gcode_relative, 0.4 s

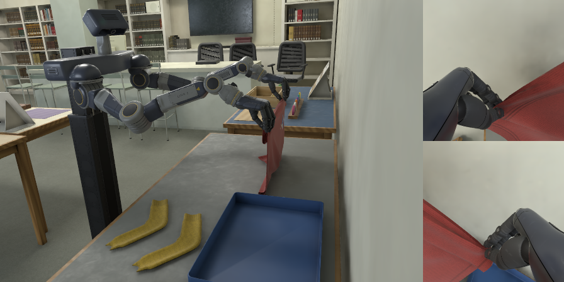R 808 -220 263, 37 0 -93, 93 -1 37, 0, tips 14 37 125, 22 50 126, 4 52 126, -12 47 122, -27 49 110. L 812 205 276, 37 -1 -93, -93 1 -37, 1, tips 16 -36 125, 22 -52 126, 6 -51 126, -13 -48 122, -28 -49 109. Base. Camera 985 -1316 599, -31 89 -32, 95 31 -5

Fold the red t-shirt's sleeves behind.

T1 G91 G1 X-6.1 Y0.3 Z0.7
T2 G91 G1 X-6.0 Y-0.1 Z-0.5 A0.0 B0.0 C0.0 S0.0
M100 (base) 4.1 -0.1 0.0
